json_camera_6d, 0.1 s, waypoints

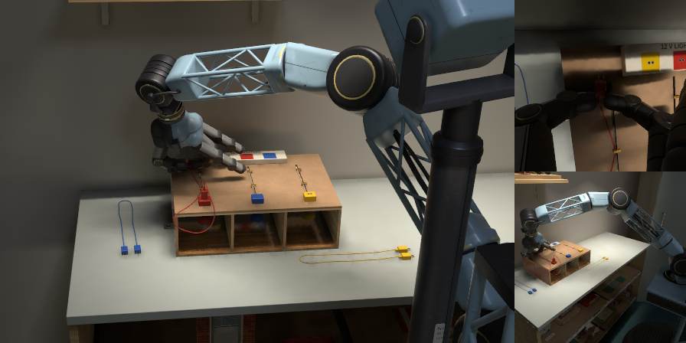R -153 -9 1909, 17 64 75, 98 -15 -9, 7, tips 0 -16 158, 30 116 164, 0 14 161, -30 116 164. Base. Camera 985, 2 -89 -45
{"arm": {"position": [-0.153, -0.009, 1.909], "rotation": [-0.052, -0.751, 0.658, 0.984, -0.150, -0.093], "gripper": 0.007, "thumb": [0.000, -0.016, 0.158], "index": [0.030, 0.116, 0.164], "middle": [0.000, 0.014, 0.161], "ring": [-0.030, 0.116, 0.164]}, "base": [0.000, 0.000, 0.000]}

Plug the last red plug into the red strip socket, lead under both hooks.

{"arm": {"position": [-0.140, -0.008, 1.913], "rotation": [-0.077, -0.750, 0.657, 0.984, -0.162, -0.070], "gripper": 0.000, "thumb": [0.000, -0.013, 0.157], "index": [0.030, 0.116, 0.164], "middle": [0.000, 0.010, 0.158], "ring": [-0.030, 0.116, 0.164]}, "base": [0.001, 0.000, -0.001]}
